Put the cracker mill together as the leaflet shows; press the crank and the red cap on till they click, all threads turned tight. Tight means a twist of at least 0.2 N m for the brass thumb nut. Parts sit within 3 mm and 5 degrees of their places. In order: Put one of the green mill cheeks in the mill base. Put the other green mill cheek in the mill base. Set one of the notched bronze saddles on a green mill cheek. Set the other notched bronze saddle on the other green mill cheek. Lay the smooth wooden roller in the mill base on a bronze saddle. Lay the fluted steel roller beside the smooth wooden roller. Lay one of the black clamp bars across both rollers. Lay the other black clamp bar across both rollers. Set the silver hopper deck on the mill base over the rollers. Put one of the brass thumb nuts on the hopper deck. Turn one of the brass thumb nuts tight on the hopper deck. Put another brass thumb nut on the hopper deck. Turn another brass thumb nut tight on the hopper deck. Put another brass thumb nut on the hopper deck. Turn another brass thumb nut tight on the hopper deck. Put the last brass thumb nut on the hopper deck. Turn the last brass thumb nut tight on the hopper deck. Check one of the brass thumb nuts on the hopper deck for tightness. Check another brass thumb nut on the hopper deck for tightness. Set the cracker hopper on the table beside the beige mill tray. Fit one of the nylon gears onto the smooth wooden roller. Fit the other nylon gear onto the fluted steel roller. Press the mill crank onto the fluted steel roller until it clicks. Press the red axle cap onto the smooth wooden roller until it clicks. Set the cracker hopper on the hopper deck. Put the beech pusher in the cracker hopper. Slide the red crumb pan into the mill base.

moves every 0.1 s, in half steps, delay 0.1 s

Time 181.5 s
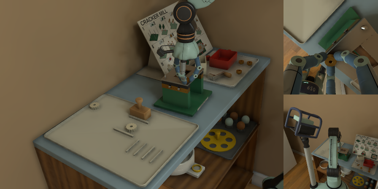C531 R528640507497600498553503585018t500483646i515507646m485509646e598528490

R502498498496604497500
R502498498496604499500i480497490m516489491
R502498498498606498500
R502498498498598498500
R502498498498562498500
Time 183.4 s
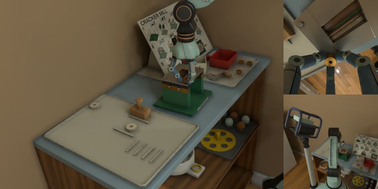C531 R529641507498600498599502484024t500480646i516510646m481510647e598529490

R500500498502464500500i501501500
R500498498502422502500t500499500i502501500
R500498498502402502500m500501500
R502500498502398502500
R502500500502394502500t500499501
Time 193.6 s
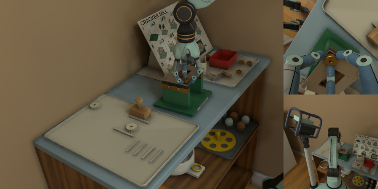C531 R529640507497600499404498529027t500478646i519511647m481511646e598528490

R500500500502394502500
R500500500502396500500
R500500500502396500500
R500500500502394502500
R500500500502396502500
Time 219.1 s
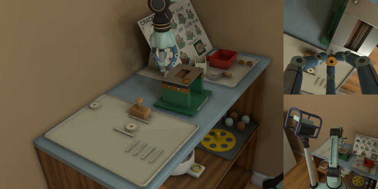C531 R510633519499600502576502435019t500484646i515509646m485509646e586537495

R502502502
R500506502
R500508500
R500508500
R500508500500500498500
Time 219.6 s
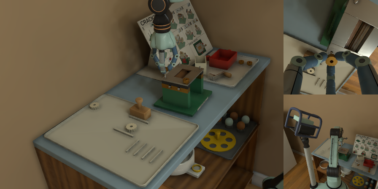C531 R510634519499600502576502435019t500484646i516509646m485509646e586537495

R500508500
R500510500
R500510500
R500508500500500498500
R500510500
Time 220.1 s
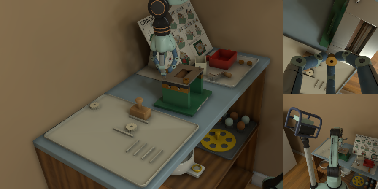C531 R510637519500600502576501435019t500484646i516509646m485509646e585539495

R500510500
R500510500
R500510500
R500506500
R500506502t500508496i488493494m512494494
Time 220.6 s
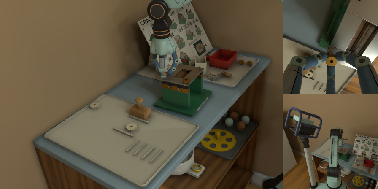C531 R510640519501600502576501435019t500484646i515509646m484509646e584539496

R502504502
R500500500t500509496i487493493m513494494
Rm514493493
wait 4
R502500502t500508497i489494495m511495495
Rt500503499i496498498m504498498
Rt500499500i501500500m499500500
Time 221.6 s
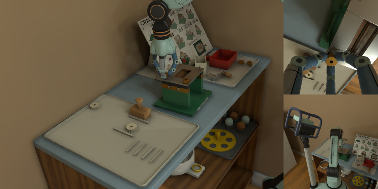C531 R510640519501600502576501435020t500483646i515510646m484509646e584539496

Rt500497500i503501500m498501500
Rt500495500i504502500m497502500
hold
Rt500498500
Rt500498500
Ri501501500
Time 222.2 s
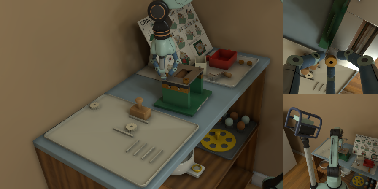C531 R510640519501600502576501435029t500478646i519512646m480511646e584539496

R500500498498500502500
R503500496495496503500t500499500i501500500
R502498498496474501500
R500498500498450500500m499501500
R500500500498462500500
R500500500500484500500
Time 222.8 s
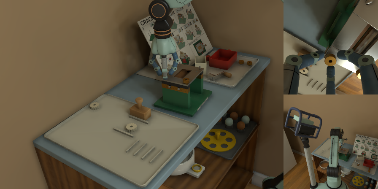C531 R510640519500600500589500454031t500476646i520512646m480512646e584539496

hold
hold
R500500498t500504500i497498500m503498500
R500500498500508500500t500505500i496498500
R500500498500544500500t500505500
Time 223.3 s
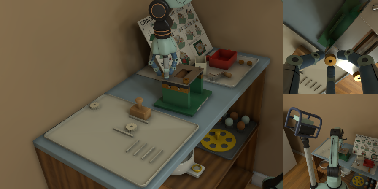C531 R510640519500600500589500455026t500479646i518511646m481511646e584539496

R500500500500584500500t500505500i496498500m503498500
R500500500500600500500t500500499i496498500m503498501
R500502500500602500500t500500499i501500500
R500500498500604500500i500501500m504498500
R500500500500606500500t500504499i495497498m504497498
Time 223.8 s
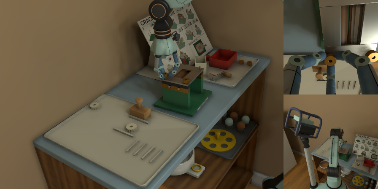C531 R510640518499600500520500402023t500480646i517509647m484510647e584539496

R500500500500606500500t500510496i488493494m510494494
R502500500500604500500t500515493i482490490m515491490
R500500500500604500500t500515493i482491490m515489490
R500500500500604500500i483492491
R500498500500606500500t500513494
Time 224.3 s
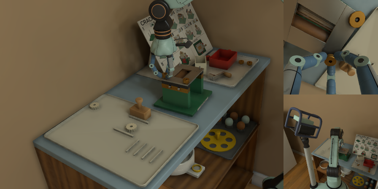C531 R510640519499600500428500431018t500483646i515507646m486510646e584539496

R500498500500604500500
R500500500500604500500
R500500500500604500500
R500498500500606500500
R502498500500604500500
